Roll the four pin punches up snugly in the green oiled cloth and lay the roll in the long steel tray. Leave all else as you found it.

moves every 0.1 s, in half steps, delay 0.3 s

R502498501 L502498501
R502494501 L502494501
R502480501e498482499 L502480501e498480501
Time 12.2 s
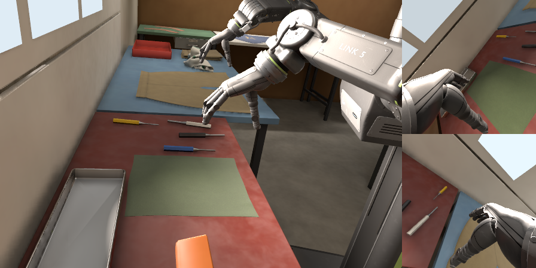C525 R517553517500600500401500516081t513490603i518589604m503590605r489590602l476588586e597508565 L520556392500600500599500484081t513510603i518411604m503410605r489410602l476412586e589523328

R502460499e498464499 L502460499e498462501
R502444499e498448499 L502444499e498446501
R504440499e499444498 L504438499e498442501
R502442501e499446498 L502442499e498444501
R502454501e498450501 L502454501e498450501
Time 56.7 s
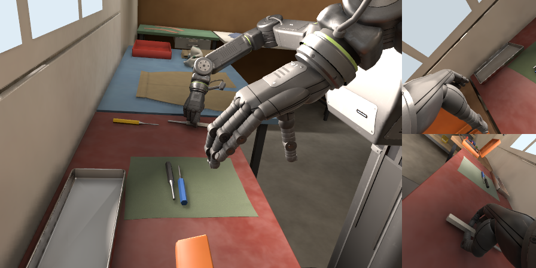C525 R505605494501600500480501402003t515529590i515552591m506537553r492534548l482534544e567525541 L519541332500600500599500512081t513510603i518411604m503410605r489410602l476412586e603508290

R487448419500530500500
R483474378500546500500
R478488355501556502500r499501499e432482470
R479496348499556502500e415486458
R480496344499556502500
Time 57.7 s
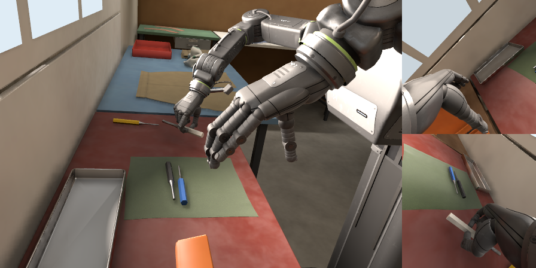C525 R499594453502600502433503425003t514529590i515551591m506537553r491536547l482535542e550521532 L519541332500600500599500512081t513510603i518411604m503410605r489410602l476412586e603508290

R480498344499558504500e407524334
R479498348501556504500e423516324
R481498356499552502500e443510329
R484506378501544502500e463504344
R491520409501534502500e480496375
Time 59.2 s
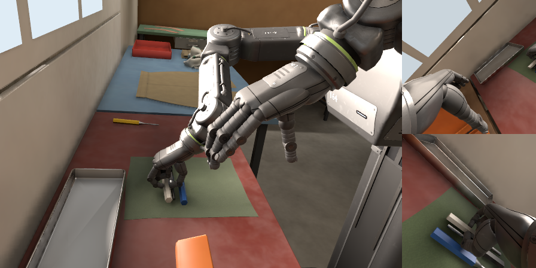C525 R490603397501600501401501488003t514529590i515552592m506537553r491536547l482535542e519532471 L519542332500600500599500512081t513510603i518411604m503410605r489410602l476412586e603508290

hold
R501498504
hold
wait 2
R501498502t501506497i501495497
R499498502t500502499i500498499
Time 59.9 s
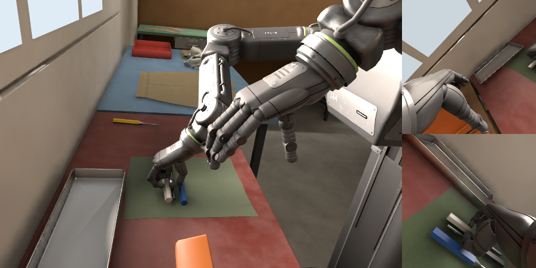C525 R490603397501600501401501488003t514529590i515552592m506537553r491536547l482535542e519532471 L519542332500600500599500512081t513510603i518411604m503410605r489410602l476412586e603508290

R499496502t500499500i500501500
R499494502t500498500
R498484501t500498500i500502500
R499472502t500495500i500504500m500500502r500500501l500500501
R496450509500498500500t499490500i499509500m500499505r500499503l500499503
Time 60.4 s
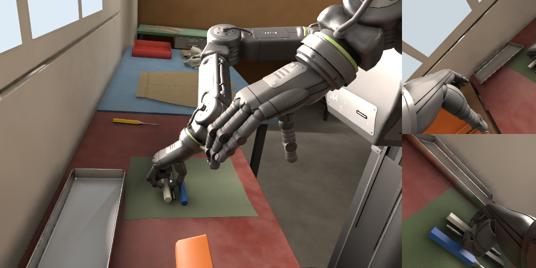C525 R489603397501600501401501488004t515528590i515552592m506537553r491536547l482535542e519532471 L519542332500600500599500512081t513510603i518411604m503410605r489410602l476412586e603508290

R492436523501492502500t499490501i499510500m500500505r500499506l500498505e498454532
R475444560506474507500t499492502m500500505r500500504l500499503
R458462598509454512500t499496500m499500505r500500502
R447480628512440513500t500498499r500500502l501500501e526464632
R442488641512436515500e537468631
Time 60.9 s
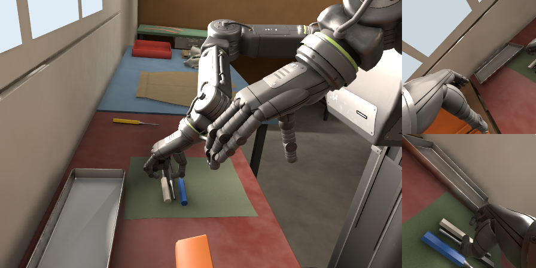C525 R488596399500600501401500486017t514519591i514560592m506537557r491535550l481534545e519527474 L519542332500600500599500512081t513510603i518411604m503410605r489410602l476412586e603508290

R441492644514434515500m500500501e544468621
R441496644514434515500r500500502l500500501e548468605
R440498642514434515500l500500501e548466587
R443502639512436515500l500500501e539462560
R448502623510444514500r500499501l500500501e529466538
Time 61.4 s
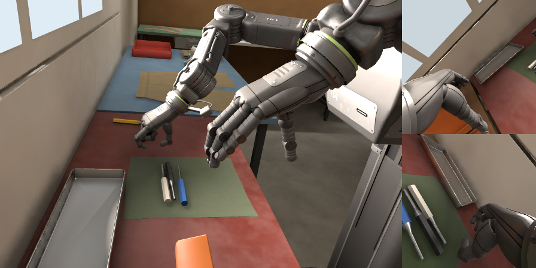C525 R477591424489599507415494447022t514515590i514564592m505537562r491535553l482533548e525519500 L519541332500600500599500512081t513510603i518411604m503410605r489410602l476412586e603508290

R453502603510454514500l500500501e523498533
R457502588507460513500e523548540
R457508594509456512500e531598548 Le500496500
R450514617511446512500
R449516629512442513500
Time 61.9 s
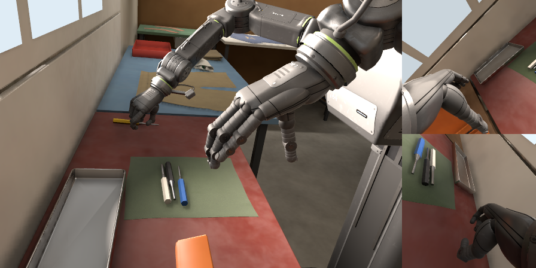C525 R464591453475596508448493415022t514515590i514564592m505537562r491534555l482533549e533512513 L519542332500600500599500512081t513510603i518411604m503410605r489410602l476412586e603508290

R452516622510442514500
R461512595508454514500
R472508567505466511500
R483504539504480507500
hold
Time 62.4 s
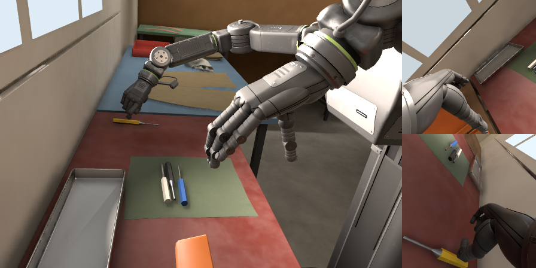C525 R453594477465593504483498401022t514515590i514564592m505537562r491534555l482533549e537531519 L519541332500600500599500512081t513510603i518411604m503410605r489410602l476412586e603508290

hold
hold
hold
hold
hold
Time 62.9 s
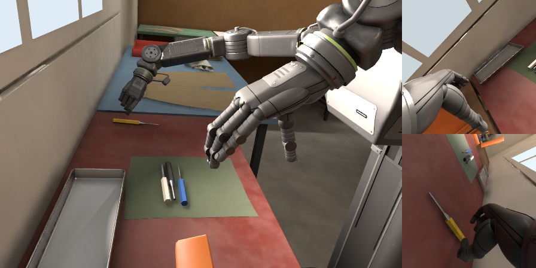C525 R449595486460592500499499400022t514515590i514564592m505537562r491534555l482533549e535536515 L519541332500600500599500512081t513510603i518411604m503410605r489410602l476412586e603508290

R501498498
hold
hold
hold
R510510497
R515524496
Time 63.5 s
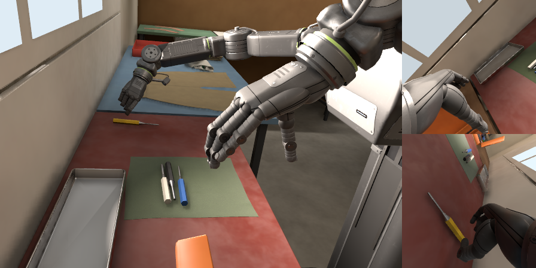C525 R449595486460592500499500400022t514515590i514564592m505537562r491534555l482533549e535536515 L519541332500600500599500512081t513510603i518411604m503410605r489410602l476412586e603508290

R515536496
R510536497
R504530499
R502524499
R502520499
R502518501
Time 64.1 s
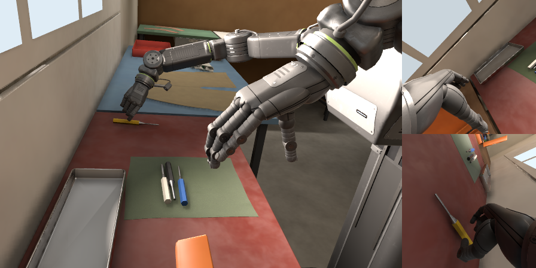C525 R450600485460592500499500400022t514515590i514564592m505537562r491534555l482533549e536538516 L519541332500600500599500512081t513510603i518411604m503410605r489410602l476412586e603508290

hold
R502504499
hold
hold
Rt500504500i500495500
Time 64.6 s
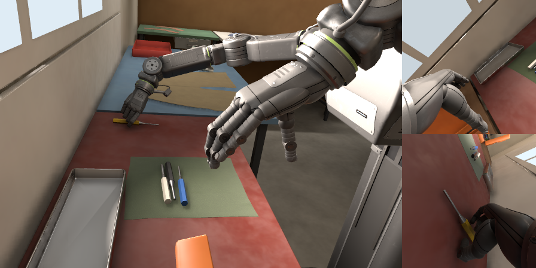C525 R450605485460592500499500400022t514515590i514564591m505537562r491534555l482533549e535541514 L519541332500600500599500512081t513510603i518411604m503410605r489410602l476412586e603508290

hold
hold
Rt500503500i500495500
hold
Ri500496500
Rt501502500i501496500
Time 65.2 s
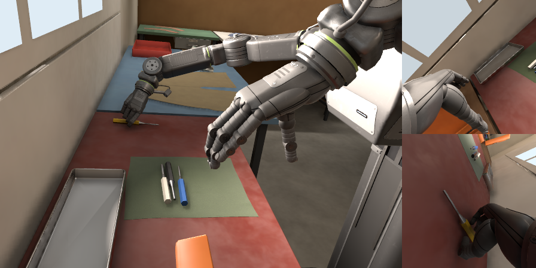C525 R450605485460592500499500400017t514519590i514560591m505537562r491534555l482533549e535541514 L519542332500600500599500512081t513510603i518411604m503410605r489410602l476412586e603508290

Rt501502500i501496501
Rt501503500i501496501
Rt500503500i500496501
Rt500504500i500495500
Ri500495500
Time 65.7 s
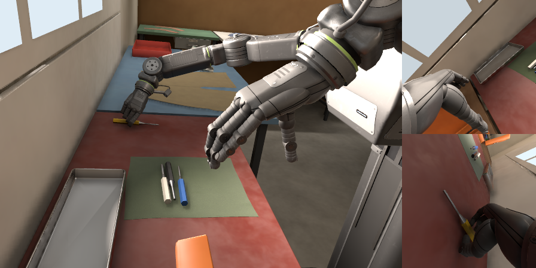C525 R450605485460592500499500400011t514522590i515554591m505537562r491534555l482533549e535541514 L519541332500600500599500512081t513510603i518411604m503410605r489410602l476412586e603508290

Rt500499500i500499500
Rt500501499i500498499m500500499
Rt501505498i501495498m500500497r500500498l501500498
Rt501507497i501493497
Rm500500497r500500497
Rt501507497i501493497m500500497l501500498
Rr500500498
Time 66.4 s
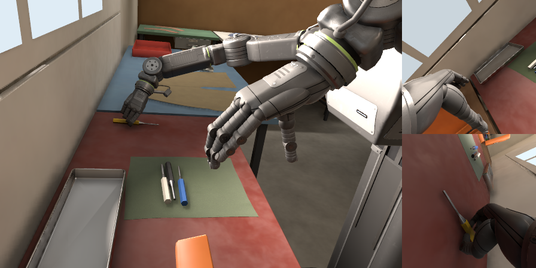C525 R450605485460592500499500400006t514525590i515550591m505537561r491534555l482533549e535541514 L519542332500600500599500512081t513510603i518411604m503410605r489410602l476412586e603508290

Rm500500497r500500498l500500498
Rr500500498l500500498
hold
R502494501t500507498m500500498r500500498l500501498
R502482501e497484503
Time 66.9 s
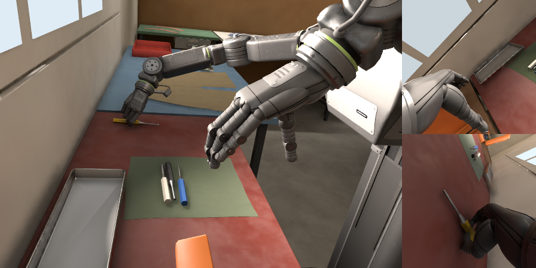C525 R450605485460592500499500400005t515526590i515549591m505537557r492533552l482533546e535541514 L519541332500600500599500512081t513510603i518411604m503410605r489410602l476412586e603508290

R503460497t501506498i501494498m500500498r500501498
R506434492t501503499i501497499m500501499l500501499
R516430467502514499500r500501499
R531448430502538499500m500500501r500501500l500500501
R542472400502554499500t499505498i500496498r500501500
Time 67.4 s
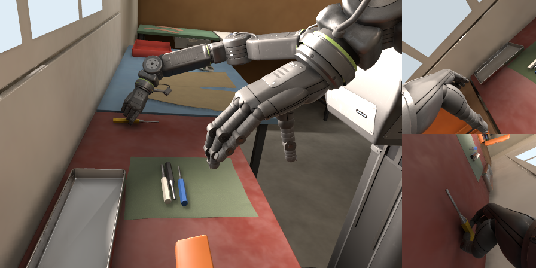C525 R450603485460592500499500400004t515526590i515549591m505537554r492534549l482534544e535539515 L519541332500600500599500512081t513510603i518411604m503410605r489410602l476412586e603508290

R546488393498556501500i500495498m501500500r500501499l501500500e495426503
R544494401496550501500t500506497i501494497m500501499l500500499e481428482
R545498405496546499500t501507497i501493497r500501499e478464479
R548498399498550499500
R547496388500558500500t501509497i501492497
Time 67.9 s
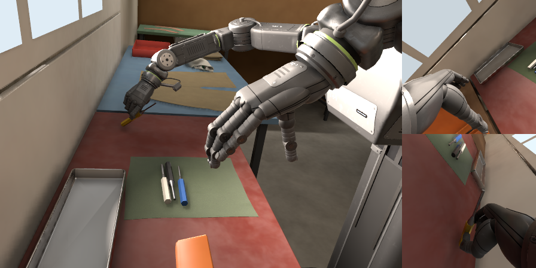C525 R456594471462591513473502404004t514526590i515549591m505537554r492535548l482535544e538527521 L519541332500600500599500512081t513510603i518411604m503410605r489410602l476412586e603508290

R548494378499566504500
R550494367499572504500
R554494360499576504500e435534370
R557496357501576502500e433510340
R557496361501574502500e443484321
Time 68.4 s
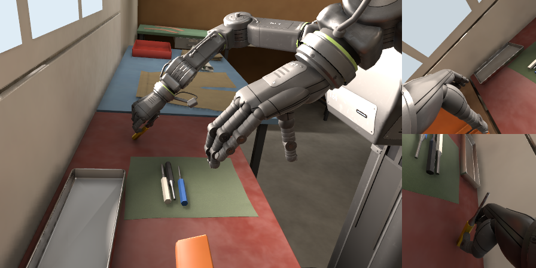C525 R466594448470592526438502422004t515526591i515548592m505538553r492536547l481535543e532525513 L519541332500600500599500512081t513510603i518411604m503410605r489410602l476412586e603508290

R555498370500570500500e459454306
R544508400502556501500e479450328
R530520432502540501500e495464369
R516536467e501488417
R507542488e503500450
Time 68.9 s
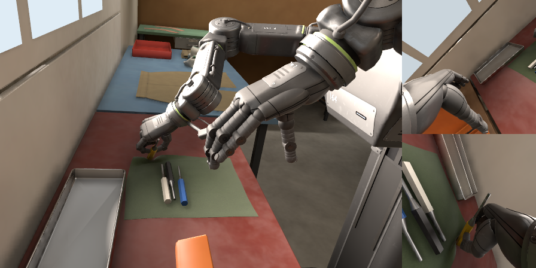C525 R478594418487592538406501466004t515527591i515548592m505538553r492536547l481535543e519526480 L519542332500600500599500512081t513510603i518411604m503410605r489410602l476412586e603508290

R504538499500502500500e502500468
R502530501e503500479
R502516501e500500485
hold
Ri502490494
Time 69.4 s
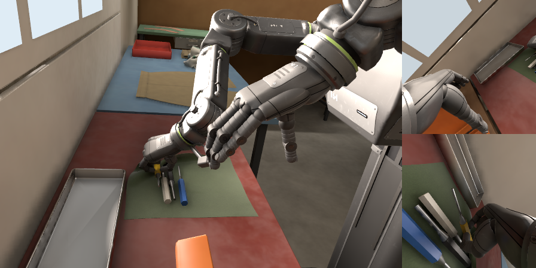C525 R482601409493591541401500483004t515527591i515549593m505538553r492536547l481535543e519522461 L519542332500600500599500512081t513510603i518411604m503410605r489410602l476412586e603508290

hold
hold
R501502502i502492495
Rt501503499i501496498
R499502502t500499500i500501500
R499500502t500498500
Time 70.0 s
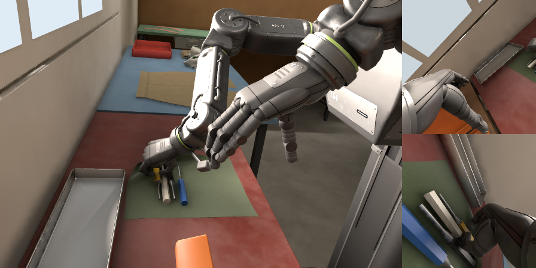C525 R482602409493591541401500483003t514528590i515548593m505538553r492536547l481535543e519522459 L519542332500600500599500512081t513510603i518411604m503410605r489410602l476412586e603508290

R499492502t500497500i499503501
R498478501t500497500i499504500
R501462502t500495500i499506500m500500501r500500501l500500501
R502450501t500491501i499511499m500499504l500500502
R502450501t500490501i499512499m500500505r500498505l500499502e502464506
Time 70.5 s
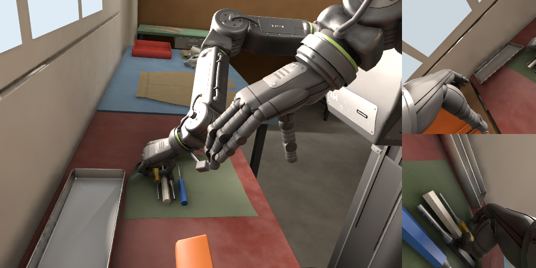C525 R482602409494591541401500483005t514526590i515549593m505538553r492536547l481535543e519522459 L519542332500600500599500512081t513510603i518411604m503410605r489410602l476412586e603508290

R501460502m500500505r500499503l501498505e503464495
R501476502t500497500m500500505r500497504l501499503
Ri500501500m500499504r500498503l500500503
Rm500499503r500499503l500500501
Rl500500501
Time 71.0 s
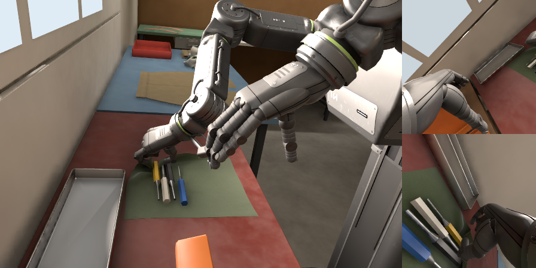C525 R481593409493591540401500483022t513516591i514563592m505538558r492534551l481534546e519515461 L519541332500600500599500512081t513510603i518411604m503410605r489410602l476412586e603508290

Rr500501502l501500502
hold
hold
hold
R503498503
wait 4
Lr500501500
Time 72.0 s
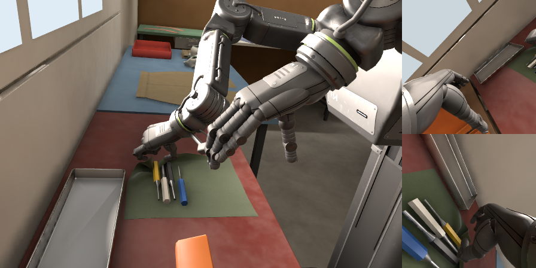C525 R481592409493591541401500483023t514515591i514564592m505537562r492534556l482533550e519514461 L519542332500600500599500512081t513510603i518411604m503410605r489410602l476412586e603508290

Li501500500m501500500r500517501l501507503
Li502500500r501544490l503531505
Lm502500500r502553464l506551489
Lr502538456l505546465
Ll504524460
Ll501504475
Ll500499491
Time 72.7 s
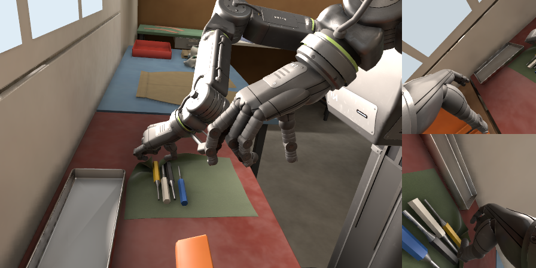C525 R481592409494591541401500483023t514515591i514564592m505537562r492534556l482533550e519514461 L519542332500600500599500512081t513510603i520411604m505410605r491461581l479455585e603508290

Lr500499496
Rt500499503i500503504m500500504
Rt501492510i501511511m499504519 Ll500500499
Rt501483513i502520512m499522536
Rt500478510i504521508m500544538
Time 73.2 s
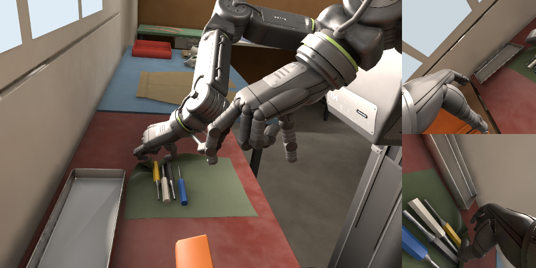C525 R481592409494591541401500483023t514515591i514564592m505537562r492534556l482533550e519514461 L519542332500600500599500512081t513511603i520411604m505410605r492467557l482467551e603508290

Rt500483504i505511503m501545524
Rt499491500m501533508
Rt499496499i503501500m501516500
hold
R501500504498502501500t499503500i501497500m500498499 L501500504500502500500t500497501i500505501m500503500
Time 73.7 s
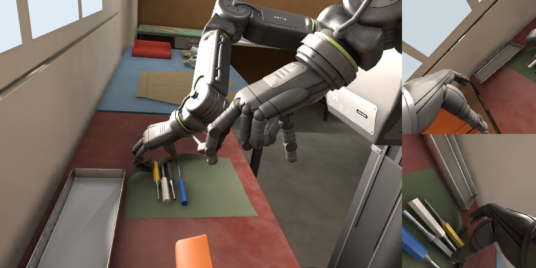C525 R481592409494591541401500483079t514492604i518588605m505579606r492534556l482533550e519514461 L519542332500600500599500512081t513511603i520411604m505410605r492466555l482467550e603508290

R500498506496504499500t499509501i500491501m500491500 L493510512500510500500t500492501i500511501m500508500e486504502
R498496509492508500500t500511501i500487501m500489500 L481520524500520500500t500488501i500514501m500512500e478502502
R498492509489510499500t500514500i500488500m500488500 L468536535500530500500t500489500i500512500m500512500e466500503
R497492511489512499500t500512500i500489500m500488500 L460546544500540500500t500489500i500511500m500512500e456498505
R497492511487514499500t500512500i500490500m500488500 L454554551501548502500t500488500i500511500m500512500
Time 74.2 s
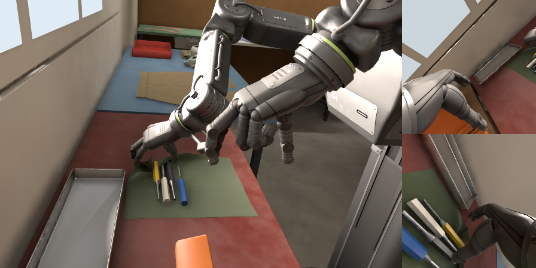C525 R481592409494592539401500485074t513496604i520582606m505583605r492534556l482533550e519514461 L518543333500600500600500509076t513505605i520419606m505416605r492466555l482467550e603508290

R497492513485516500500t500513500i500489500m500488500 L450558554501552502500t500486500i500511500m500512500
R498492515484516500500t500512500i500489500m500488500 L449560557501552502500t500488500i500505500m500511500
R496490518484518500500t500503499i500499499m500498499 L447560557501552502500t500497500i500505500m500505500
R494492516484518500500t500508499i500496499m500496499r500500498l500500498 L447560557501554502500t500497500m500504500
R494494516484518500500t500502500i500497500m500497500r499500500l500499500 L447562557501554502500
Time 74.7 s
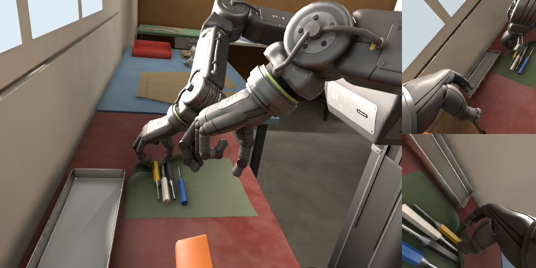C525 R481591411498595531400500495037t513515605i520564606m505564606r492534556l482533550e519513465 L509553343501600500597499477039t513487605i520437606m505435605r492466555l482467550e593507291

R496496516484520500500t500501500i500497500m500497500e501490512 L446562555501554502500t501488497i500506498m500507498r500500499l500500499
R496496518486520502500t500505499i499495499m500495499r500500499l500500499e503484510 L446562555501552502500t500499500i500501500m500501500r500500501l500501500
R496498518486520502500t500499500i500499500m500499500r501500500l500500501e503480503 L446560555501552502500t499500500i500499500r500500501l500500501
R496498518486520504500t500505500i500498500m500498500r500500499l500500499e503482503 L446560555501554502500t499504501r500500501l500500501
R496500518486520504500t500498501i500501501m500502501r500500501l500500501e503482503 L447560557502554501500
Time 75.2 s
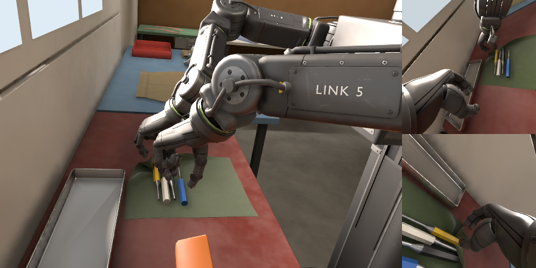C525 R479590414502598519400500509025t513521604i520558605m505558605r491533555l482532550e519513470 L497567355501600499580499440023t513478604i520443605m505442604r492466555l482467549e576507297

R496500518486520504500e502490506 L447560557502554501500
R496500518488520501500i500501500m500501500e501498510 L449560557501552502500
R496502518488518501500 L450558554501550502500
R498500515490516503500 L454554551501546502500
R499500511492512502500 L458548546501542502500
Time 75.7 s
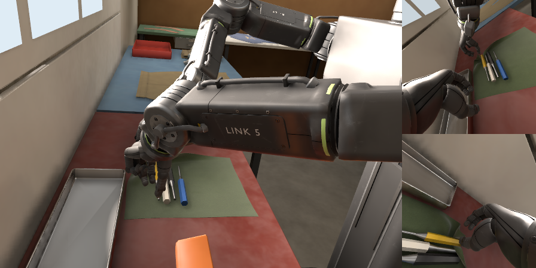C525 R478590417501600508403499524023t513522604i520557605m505558605r492533555l482533550e520509472 L485581366501600500550499413028t512481604i520440605m505441605r492466556l482467550e557516308

R500500508494510502500 L468538537501534502500
R500500506494508502500 L478526526501524502500
L490514515501514502500
hold
R502498501
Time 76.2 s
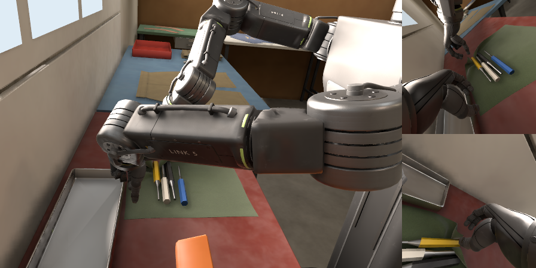C525 R477590419501600501406500534024t513521605i520558605m505557605r492533555l482533550e520510474 L475592376501600500520500402028t512481604i520440605m505441605r492466556l482467550e544529324

hold
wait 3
L503496503
hold
hold
hold
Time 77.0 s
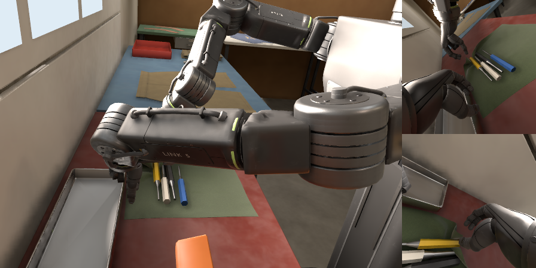C525 R477590420500600500406500535024t513521605i520558605m505557605r492533555l482533550e520510475 L474593378500600500516500401028t512481604i520440605m505441605r492466556l482467550e542531328

R502508501
R502516499
R502524499
R502526499
R502526499
R502524499
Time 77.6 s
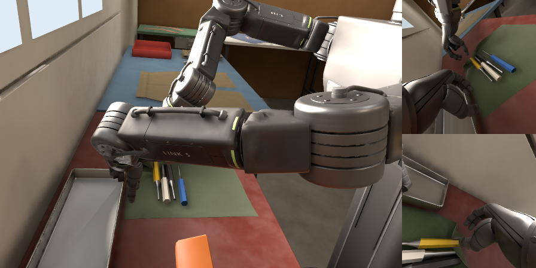C525 R477592419500600500406500535024t513521605i520558605m505557605r492533555l482533550e520511475 L474593378500600500516500401028t512481604i520440605m505441605r492466556l482467550e542531328

hold
hold
R502500501
hold
hold
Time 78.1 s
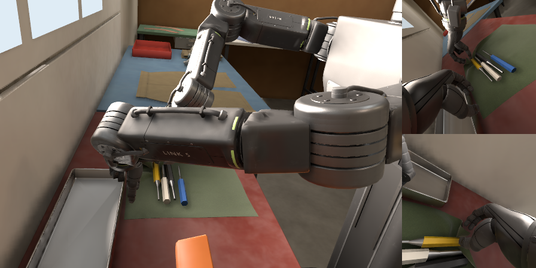C525 R477597419500600500406500535024t513521605i520558605m505557605r492533555l482533550e519515474 L474593378500600500516500401028t512481604i520440605m505441605r492466556l482467550e542531328

Rt500506500i500496500m500495500
hold
Ri500496500
Rt500505500i500496500m500495500
Rt500504500i500496500m500495500
Rt500504500i500496500m500495500
Rt500505500i500495500m500495500
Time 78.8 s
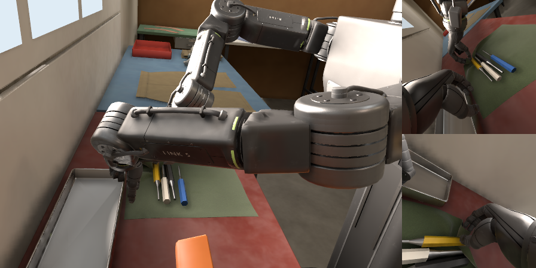C525 R477597419500600500406500535015t513526605i520554605m505553605r492533555l482533550e519515474 L474593378500600500516500401028t512481604i520440605m505441605r492466556l482467550e542531328

Rt500505500i500495500m500495500
Rt500505500i500495500m500495500
Rt500505500i500495500m500495500
Rt500505500i500495500m500495500
Rt500507499i500495499m500494499
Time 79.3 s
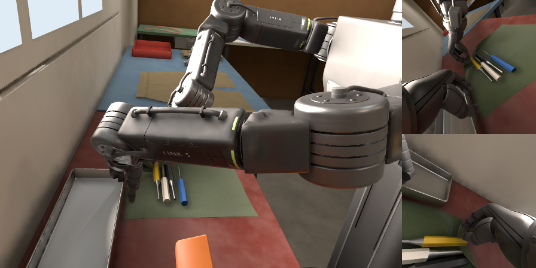C525 R477597419500600500406500535001t513533605i520548605m505546605r492533555l482533550e519515474 L474593378500600500516500401028t512481604i520440605m505441605r492466556l482467550e542531328

Ri500494498
Rt500511497i499495498m499494497
Rt501518494i497492497m498490495r500500498l501500498
Rt502523491i496491496m498488493
Rr500500497
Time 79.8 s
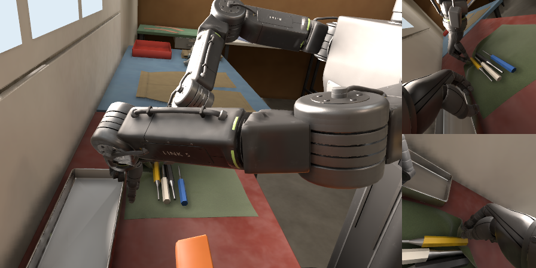C525 R477597419500600500406500535000t513534606i521542606m506543607r492533555l482533550e519515474 L474593378500600500516500401028t512481604i520440605m505441605r492466556l482467550e542531328

Rl501500498
Rr500500498
Rr500500498l500500498
Rr500500498l500500498
Rr500500498
Rr500500498l500500498
Rr500501498
